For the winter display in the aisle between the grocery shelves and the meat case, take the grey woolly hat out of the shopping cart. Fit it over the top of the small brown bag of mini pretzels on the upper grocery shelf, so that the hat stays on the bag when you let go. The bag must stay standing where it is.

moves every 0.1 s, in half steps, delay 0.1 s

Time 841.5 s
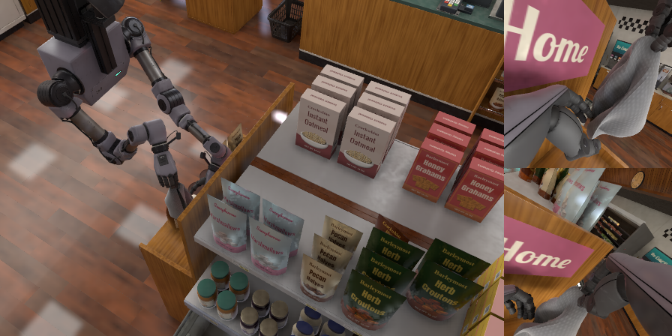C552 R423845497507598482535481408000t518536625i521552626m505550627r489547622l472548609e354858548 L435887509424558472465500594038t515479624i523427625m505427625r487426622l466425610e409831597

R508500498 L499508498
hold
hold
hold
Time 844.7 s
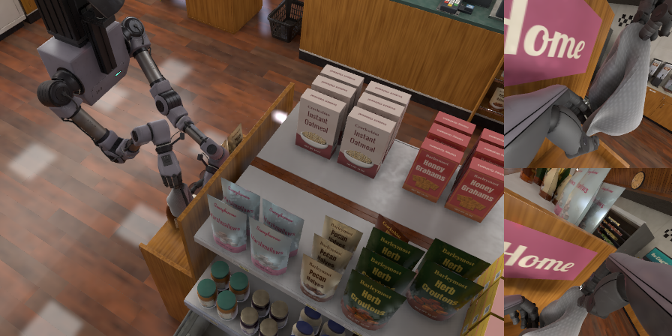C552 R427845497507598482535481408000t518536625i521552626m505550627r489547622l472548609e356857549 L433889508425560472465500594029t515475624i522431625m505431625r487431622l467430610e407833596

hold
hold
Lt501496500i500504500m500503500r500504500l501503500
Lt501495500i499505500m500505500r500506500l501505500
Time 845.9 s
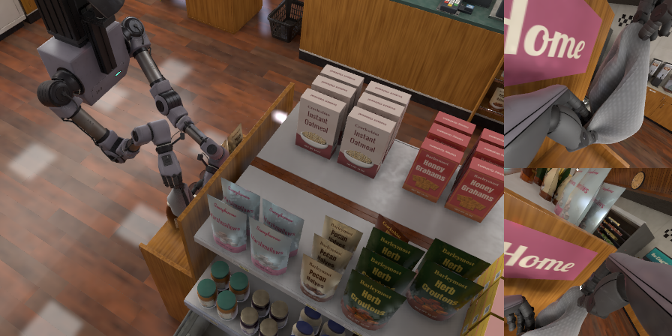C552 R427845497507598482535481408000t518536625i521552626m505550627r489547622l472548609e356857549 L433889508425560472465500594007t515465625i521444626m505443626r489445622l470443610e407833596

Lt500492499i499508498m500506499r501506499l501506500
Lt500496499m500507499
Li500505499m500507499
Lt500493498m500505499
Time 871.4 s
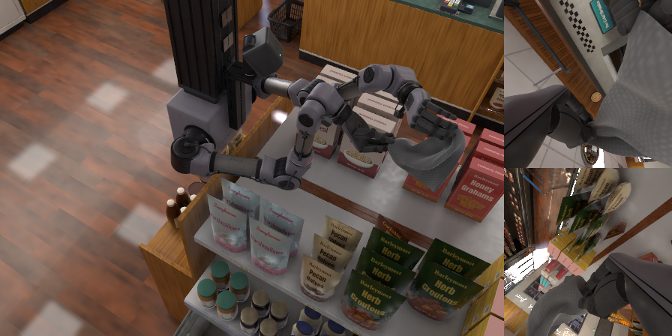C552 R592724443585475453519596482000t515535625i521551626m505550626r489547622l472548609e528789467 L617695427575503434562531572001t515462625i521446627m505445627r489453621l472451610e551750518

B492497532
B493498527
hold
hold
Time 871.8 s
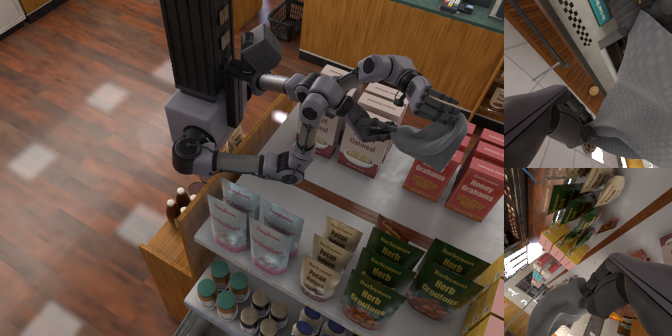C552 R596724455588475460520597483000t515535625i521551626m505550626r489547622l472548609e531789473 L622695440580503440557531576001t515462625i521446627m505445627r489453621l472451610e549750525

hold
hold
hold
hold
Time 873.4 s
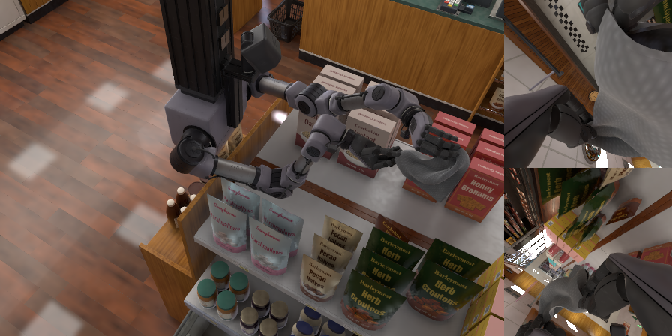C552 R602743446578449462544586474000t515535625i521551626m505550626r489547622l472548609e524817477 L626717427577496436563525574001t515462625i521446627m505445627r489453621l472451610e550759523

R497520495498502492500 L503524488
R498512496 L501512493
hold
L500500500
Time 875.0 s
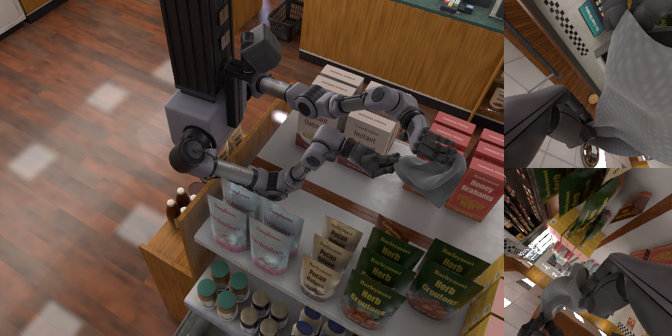C552 R602747444573442463549582470000t515535625i521551626m505550626r489547622l472548609e520825480 L624718427575499434565524572001t515462625i521446627m505445627r489453621l472451610e550760522

R505506497497500495500 L480474518509508509500
R505504497497500495500 L485480516506506508500
R504502498 L488486512504502505500
R502502499498502496500 L491488509504502503500
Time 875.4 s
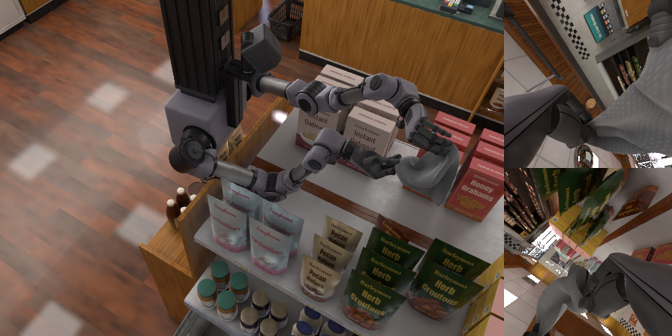C552 R603748444570438463553579468000t515535625i521551626m505550626r489547622l472548609e519827480 L620713430571507430566524571001t515462625i521446627m505445627r489453621l472451610e551757524

hold
hold
hold
hold
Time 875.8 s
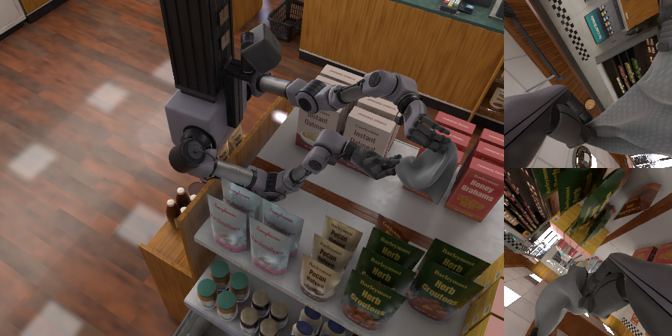C552 R603748444569437463553578467000t515535625i521551626m505550626r489547622l472548609e518827481 L619712431571508430567524570001t515462625i521446627m505445627r489453621l472451610e550756524

hold
hold
hold
hold
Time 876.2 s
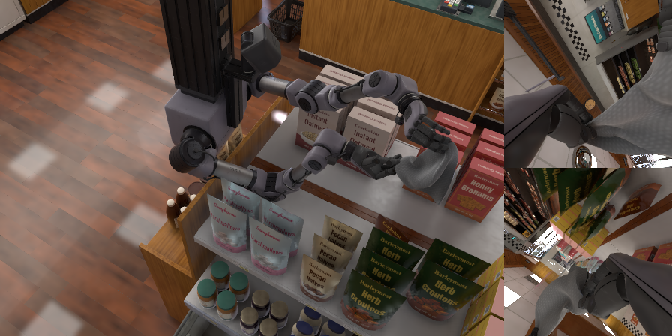C552 R603748444569438463553578467000t515535625i521551626m505550626r489547622l472548609e518827481 L619712431571508430567524570001t515462625i521446627m505445627r489453621l472451610e551756524

hold
hold
hold
hold
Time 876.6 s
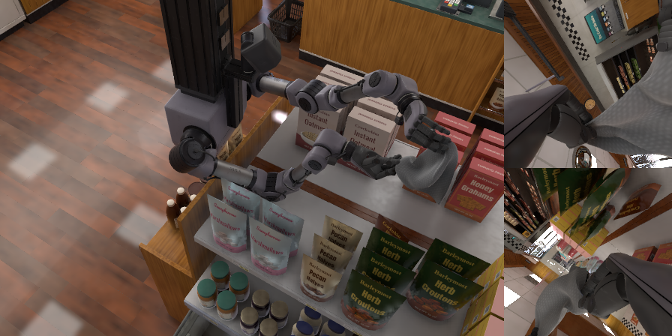C552 R603748444569438463553578467000t515535625i521551626m505550626r489547622l472548609e518827481 L619712431571508430567524570001t515462625i521446627m505445627r489453621l472451610e551756524

hold
hold
hold
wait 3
R504506498501500502500 L500504500503500501500
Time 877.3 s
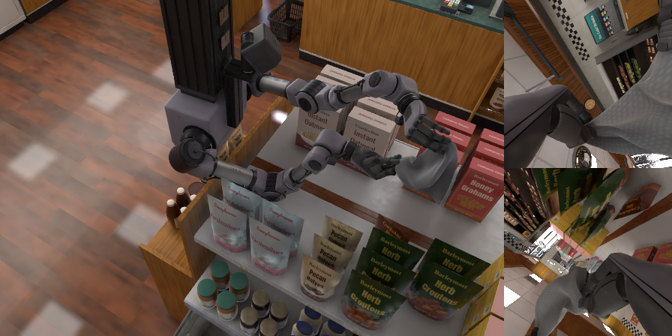C552 R603748444569438463553578467000t515535625i521551626m505550626r489547622l472548609e518827481 L619712431571508430567524570001t515462625i521446627m505445627r489453621l472451610e551756524

R507514497504500503500 L502510499
R511522495505500506500 L504518498503500501500
R513530494506502508500 L505524497505502502500
R516538492508502512500 L505530497506502504500
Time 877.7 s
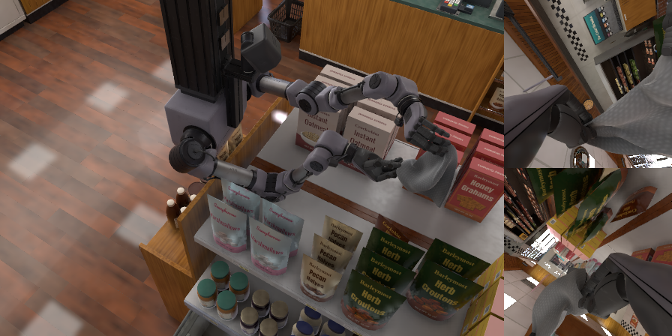C552 R605752443571441461551581469000t515535625i521551626m505550626r489547622l472548609e518828480 L620715430571510430567523571001t515462625i521446627m505445627r489453621l472451610e551757524

R518546492510502513500 L506534499506502504500
R517548490510504513500 L507542497508502503500
R517550490510504513500 L507540497508502503500
R517548490510504513500 L505538497509502505500
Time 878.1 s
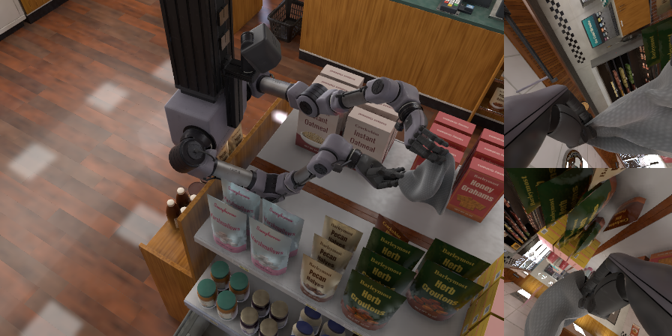C552 R609762441575450456543587474000t515535625i521551626m505550626r489547622l472548609e518828480 L621723430569516430567521571001t515462625i521446627m505445627r489453621l472451610e552760523

R515550491511506515500 L505538497509502505500
R512542492509504514500 L506532499506502504500
R508536494507504510500 L504530500506502504500
R506528495505502506500 L502522499
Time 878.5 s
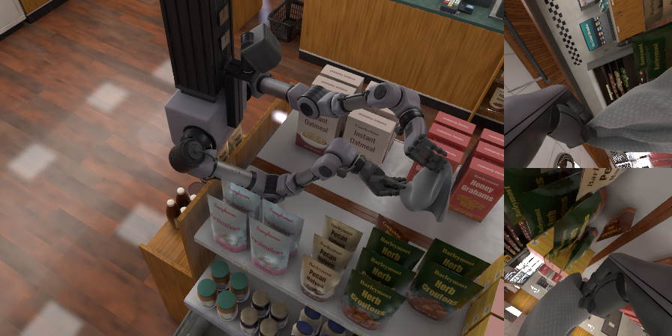C552 R612772439577461450533592479000t515535625i521551626m505550626r489547622l472548609e518829480 L623731430568522430568520571001t515462625i521446627m505445627r489453621l472451610e552762523

R504518498504502505500 L502514499503500501500
R501510497
L500502500
hold
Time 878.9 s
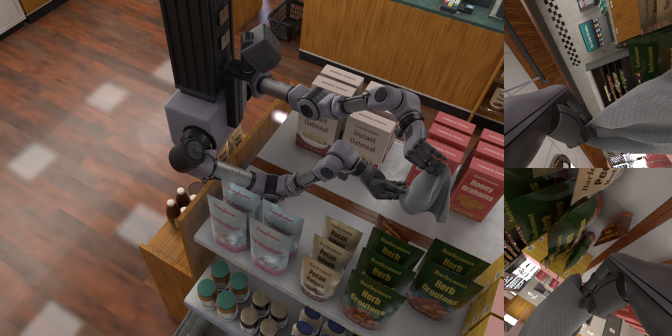C552 R612776438578464448530593481000t515535625i521551626m505550627r489547622l472548609e517829480 L623734429567523430568519571001t515462625i521446627m505445627r489453621l472451610e553764523

hold
hold
hold
hold
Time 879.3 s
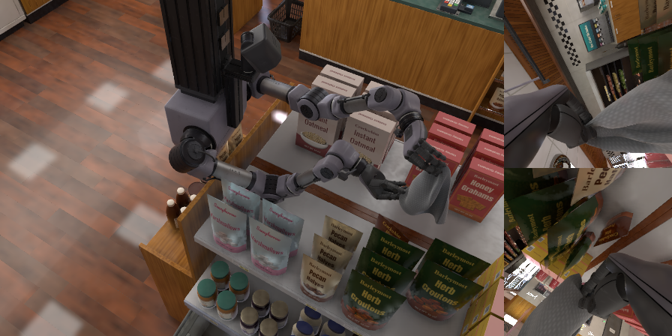C552 R612776438578464448530593481000t515535625i521551626m505550627r489547622l472548609e517829480 L623734429567523430568519571001t515462625i521446627m505445627r489453621l472451610e553764523

L498500501
hold
hold
hold
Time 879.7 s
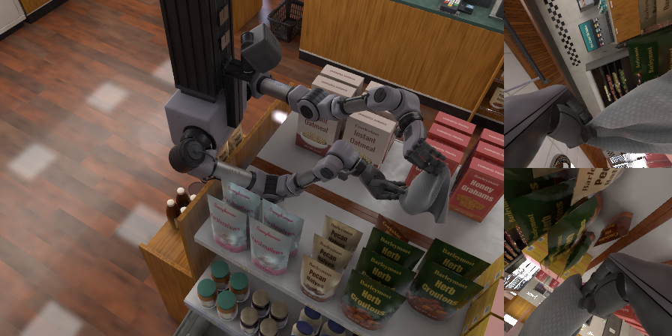C552 R612776438578464448530593481000t515535625i521551626m505550627r489547622l472548609e517829479 L623734429567523430568519571001t515462625i521446627m505445627r489453621l472451610e553764523

hold
hold
hold
hold
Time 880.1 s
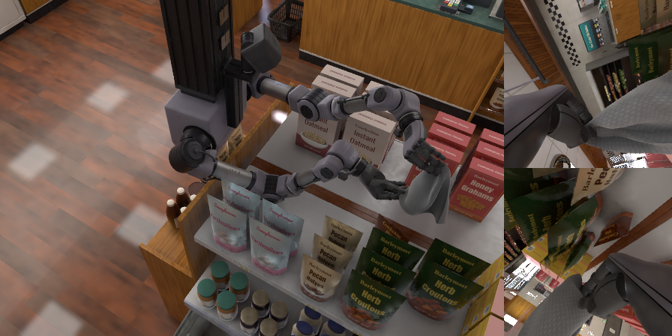C552 R612776438578464448530593481000t515535625i521551626m505550627r489547622l472548609e517829479 L623734429567523430568519571001t515462625i521446627m505445627r489453621l472451610e553764523

hold
hold
hold
hold
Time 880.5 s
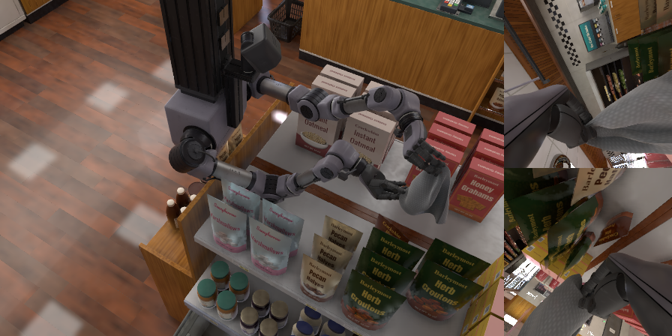C552 R612776438578464448530593481000t515535625i521551626m505550627r489547622l472548609e517829480 L623734429567523430568519571001t515462625i521446627m505445627r489453621l472451610e553764523

hold
hold
hold
hold
R500506500502500504500 L499506498502500504500
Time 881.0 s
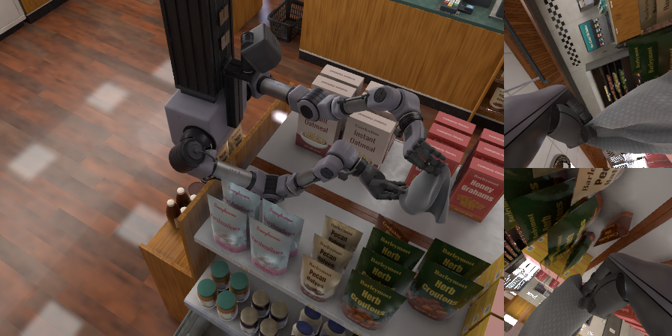C552 R612776438578464448530593481000t515535625i521551626m505550627r489547622l472548609e517829480 L623734429567523430568519571001t515462625i521446627m505445627r489453621l472451610e553764523

R498512501505500506500 L499512498504500505500
R496518502506500508500 L498520496506500508500
R493524503508500512500 L496526497509500509500
R490532507511500515500 L496536497510500513500
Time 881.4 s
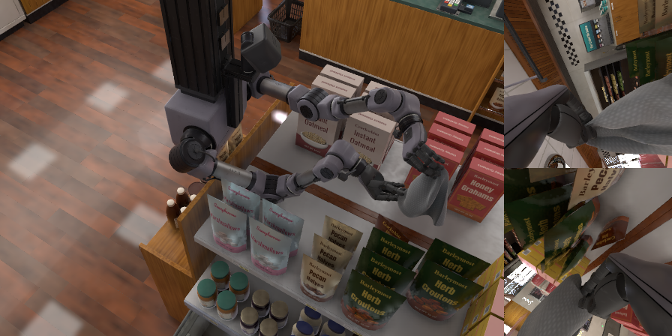C552 R612779438579470447526595484000t515535625i521551626m505550627r489547622l472548609e517829479 L622737429566529431567520572001t515462625i521446627m505445627r489453621l472451610e552764523

R488538508515500517500 L495542498512500516500
R488540508516500519500 L495544498515500517500
R486536507514502520500 L493542499514500516500
R484536508514502520500 L491544500515500517500
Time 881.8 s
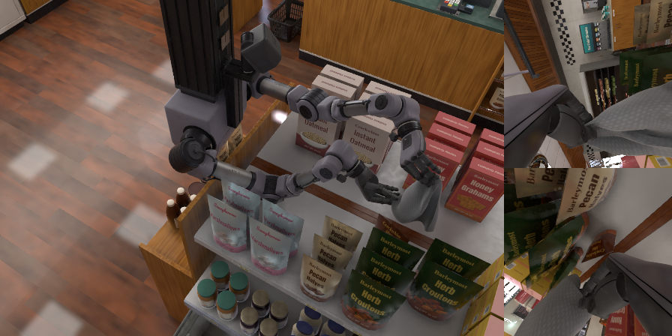C552 R609787440582486445513599494000t515535625i521551626m505550627r489547622l472548609e517829480 L621747429562543434564520574001t515462625i521446627m505445627r489453621l472451610e552764522

R483536510513500518500 L492544502513500518500
R485532509512500516500 L494534501511498515500
R486526509510500513500 L495530503510498511500
R490518507509502509500 L494522501509500509500
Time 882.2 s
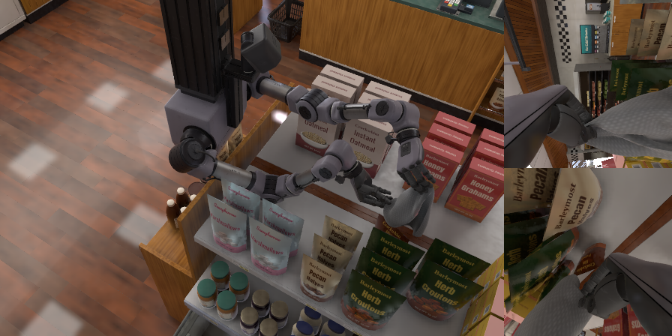C552 R606795442583501444501600503000t515536625i521551626m505551627r489547622l472548609e517830480 L619756429557555439561521576001t515462625i521446627m505445627r489453621l472451610e551764522

R491512504506502508500 L496518502505500506500
R496506502 L498506501504500503500
hold
hold
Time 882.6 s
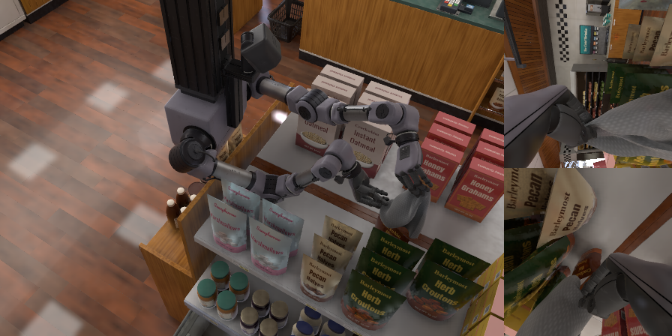C552 R604798443582507444496600506000t515536625i521551626m505551627r489547622l472548609e517830480 L618759429555559441561520577001t515462625i521446627m505446627r489453621l472451610e551764521

hold
hold
hold
hold
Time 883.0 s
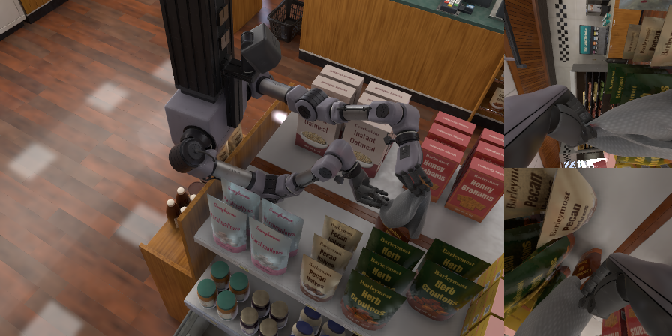C552 R604798443582507444496600506000t515536625i521551626m505551627r489547622l472548609e517830480 L619759429555560441561520577001t515462625i521446627m505446627r489453621l472451610e551763522

hold
hold
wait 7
R499502498501500502500 L500502500
R499506498 L500506500
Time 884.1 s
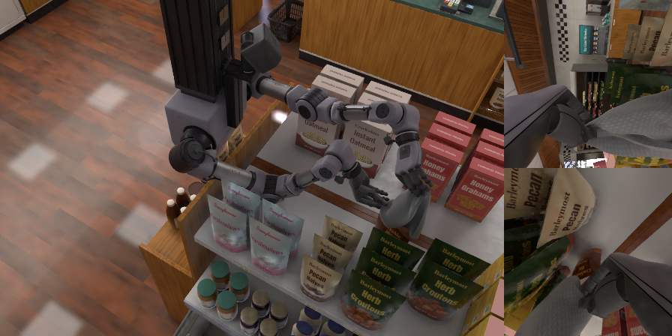C552 R604798443582507444496600506000t515536625i521551626m505551627r489547622l472548609e517830480 L619759429555560441561520577001t515462625i521446627m505446627r489453621l472451610e551763522

R498508496500502504500 L499510498498502501500
R496512495501504506500 L498514496
R496514497502504508500 L501516497500502500500
R498518496502504510500 L500520496501504502500
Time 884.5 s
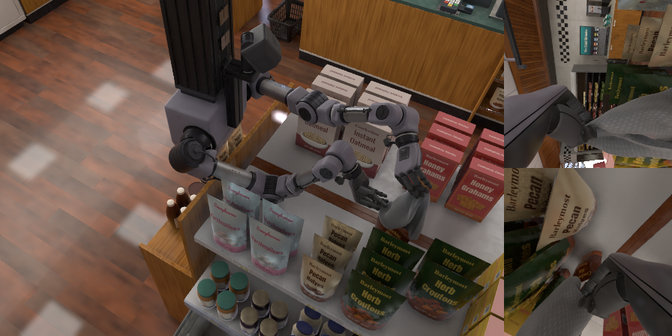C552 R604799442581510442493600507000t515536625i521551626m505551627r489547622l472548609e517830479 L618761429554559440561521576001t515462625i521446627m505446627r489453621l472451610e551766521

R499518498503504507500 L501522497
R499516498503502507500 L501522497
R500518500506502508500 L500524496500502500500
R500516500506502508500 L502520495
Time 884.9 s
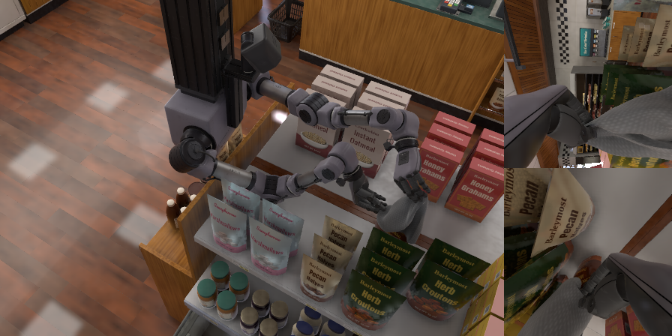C552 R603804441579516441487599509000t515536625i521551626m505551627r489547622l472548609e517829479 L619766428553560440562521575001t515462625i521446627m505446627r489453621l472451610e552769521

R500516500505500506500 L503518496501502502500
R500514500505500506500 L502516499
R502510499 L502508499
R502508499502500504500 L502510499
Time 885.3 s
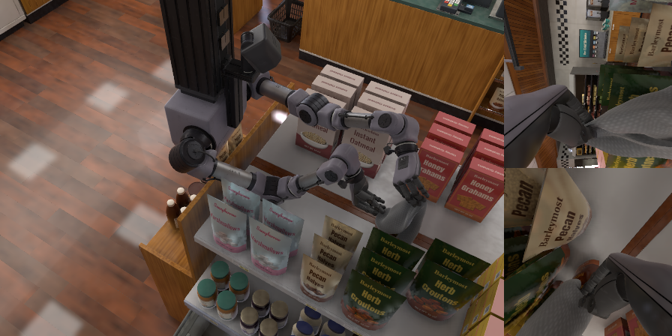C552 R603807441578522441483598513000t515536625i521551626m505551627r489547622l472548609e518829477 L619769427552560439563522574001t515462625i521446627m505446627r489453621l472451610e552769521

R500504500502500504500
hold
hold
hold
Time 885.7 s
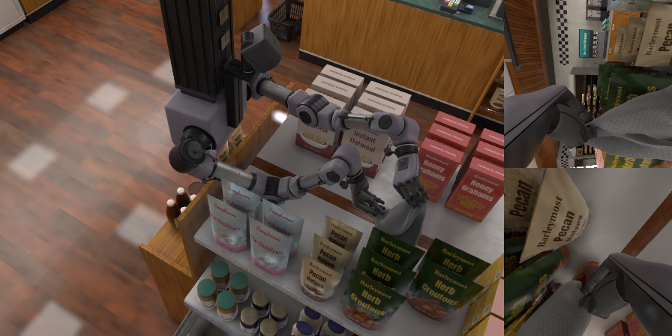C552 R603808441577524441480597515000t515536625i521551626m505551627r489547622l472548609e518828477 L619770427551560439563522574001t515462625i521446627m505446627r489453621l472451610e552770521

hold
hold
hold
hold
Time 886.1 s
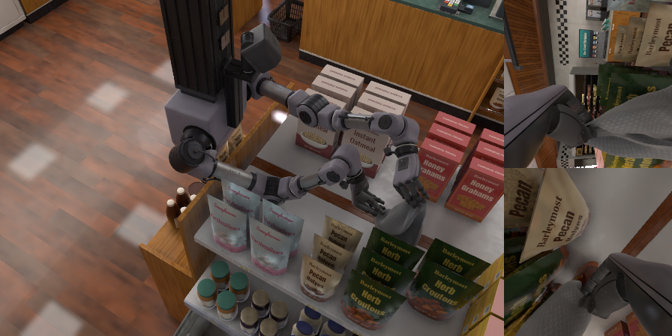C552 R603808441577524441480597515000t515536625i521551626m505551627r489547622l472548609e518828477 L619770427551560439563522575001t515462625i521446627m505446627r489453621l472451610e552770521

hold
hold
hold
hold
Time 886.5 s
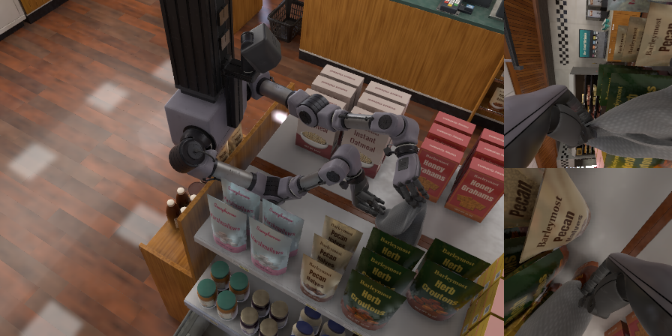C552 R603808441577524441480597515000t515536625i521551626m505551627r489547622l472548609e518828477 L619770427551560439563522575001t515462625i521446627m505446627r489453621l472451610e552770521

R500502500 L502502499497500499500
R501502502 L504506498496500500500
R502504504503500501500 L505510497496500500500
R502504504 L509512496494498501500
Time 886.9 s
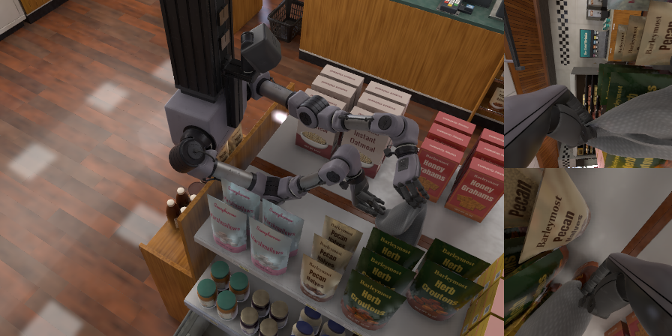C552 R603809442577525441480597515000t515536625i521551626m505551627r489547622l472548609e518828477 L620771427552559438563523574001t515462625i521446627m505445627r489453621l472451610e552771521

R499506503503500501500 L511518495492498502500
R500508504504500503500 L512518497492498502500
R502506504 L512516497494498501500
R502504504501498502500 L509514496494498501500
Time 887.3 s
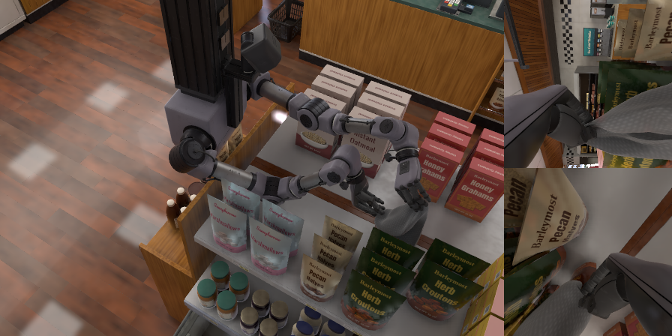C552 R604810442577527442479596517000t515536625i521551626m505551627r489547622l472548609e518828477 L622774426552556436562527574001t515462625i521446627m505445627r489453621l472451610e553775521

R500504504501498502500 L507512497
R499504503 L506508499496500502500
hold
L500502500
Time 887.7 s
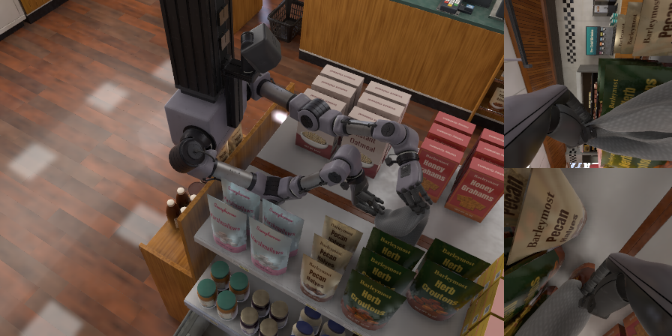C552 R604811443577528443478596517000t515536625i521551626m505551627r489547622l472548609e518828477 L623777425552555434561531573001t515462625i521446627m505445627r489453621l472451610e554776522

hold
hold
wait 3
R498500501503500501500 L499500503502500499500
R497500504 L497500504504500498500
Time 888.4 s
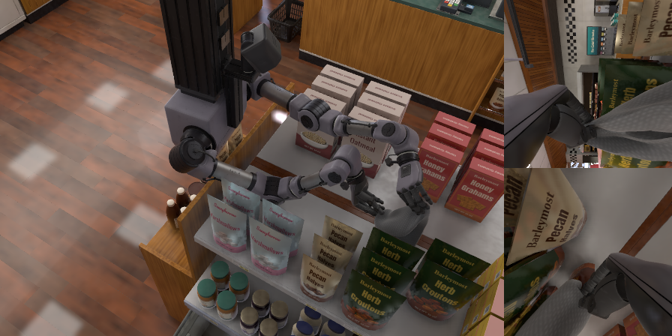C552 R604811443577528443478596517000t515536625i521551626m505551627r489547622l472548609e518828477 L623777425552555434561531573001t515462625i521446627m505445627r489453621l472451610e554776522

R496500506502500499500 L497500504505502497500
R495500509 L496500506510502498500
R493500510502500499500 L493500510513502499500
R493502512504500500500 L493502512514502498500
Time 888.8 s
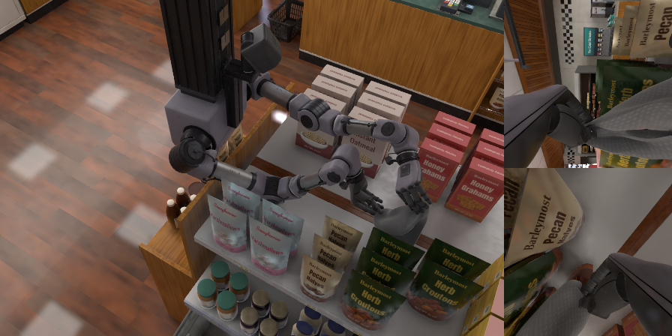C552 R603811444577529443478596519000t515536625i521551626m505551627r489547622l472548609e518829478 L623777427552557436562526574001t515462625i521446627m505445627r489453621l472451610e554775522

R491502513504500500500 L493504512513500500500
R493504514504500500500 L491504513513500505500
R494506511504500500500 L490506511511500508500
R497508508504500500500 L491506509508498512500
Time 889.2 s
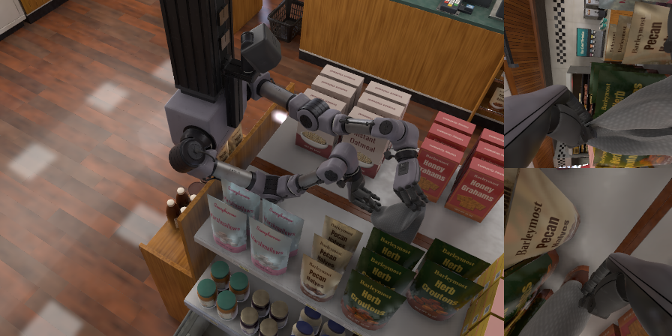C552 R601812447577530444478595522000t515536625i521551626m505551627r489547622l472548609e517830480 L621778429551563442562520576001t515462625i521446627m505445627r489453621l472451610e553775521

R498508505505502502500 L494508507504498514500
R498508505507506501500 L496508506502496514500
R498508505506506499500 L498506505502496514500
R498512505506506499500 L496508506502496514500
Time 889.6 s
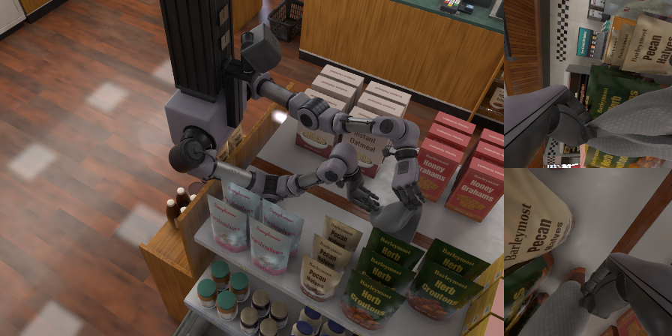C552 R601813449576533444478594526000t515536625i521551626m505551627r489547622l472548609e517830480 L620780431546570445559522578001t515462625i521446627m505445627r489453621l472451610e553774521

R500510504506508499500 L499506507500496515500
R500512504507510501500 L499508507501496513500
R502516504508510503500 L496510506504500509500
R501520502508510503500 L494518507506504504500
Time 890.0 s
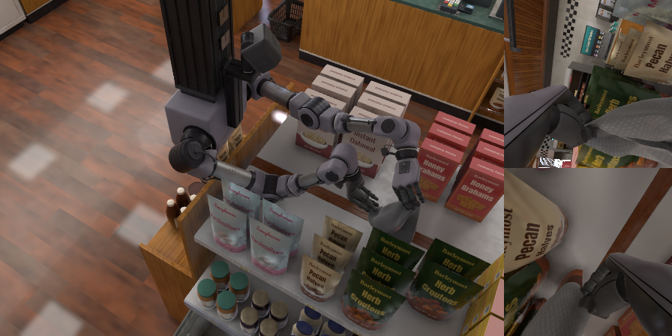C552 R600816449572535441480593532000t515536625i521551626m505551627r489547622l472548609e517830481 L619781433540575447554527580001t515462625i521446627m505445627r489453621l472451610e554774522

R501522502506510504500 L494520507506506499500
R501522502504508505500 L496520506506508495500
R501516502504506503500 L497514504506508493500
R500512500504504503500 L497508504505506491500
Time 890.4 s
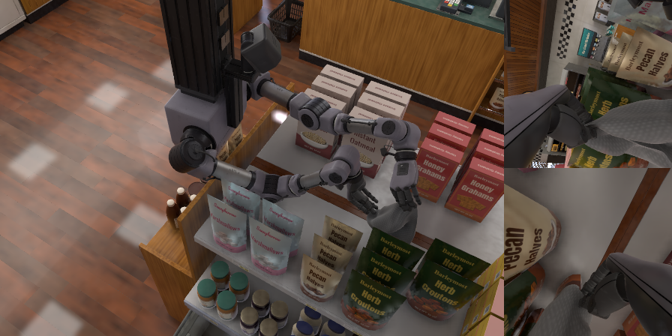C552 R600820450567540438480591537001t515536625i521551626m505551627r489547622l472548609e517830481 L618786434538577449557524578001t515462625i521446627m505446627r489453621l472451610e554775522

R500510500 L499508503504504494500
R501504497 L500506500503504496500
R502502499 L501500502501502497500
hold
